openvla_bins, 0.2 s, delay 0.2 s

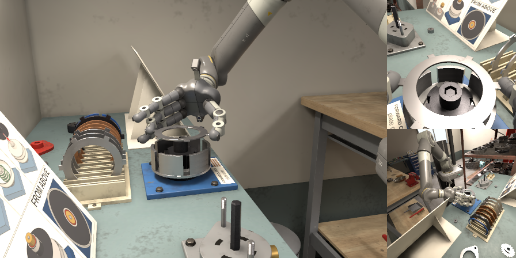R -26 2 759, -28 59 -76, -95 -7 30, 126, tips 0 -78 176, 30 95 176, 0 71 178, -30 97 176. Base. Camera 332, -2 -96 -29

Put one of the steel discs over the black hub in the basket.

128 137 130 131 129 128 186 128 128 128 128 128 128 128 128 128 128 128 128 128 128 128
